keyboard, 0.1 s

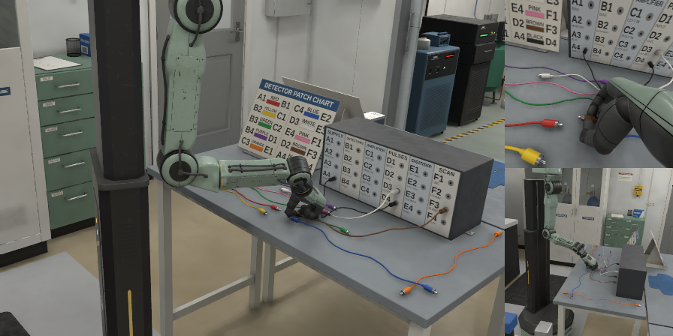R 176 830 1674, -30 91 29, 84 11 54, 1, tips 22 40 129, 24 68 131, 8 53 89, -13 49 80. Base. Camera 831, 2 37 93, 100 -4 0

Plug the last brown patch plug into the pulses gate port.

> x1 thumb 1 3 -1 index 1 -3 -1 middle 0 0 -2 ring 0 0 -2
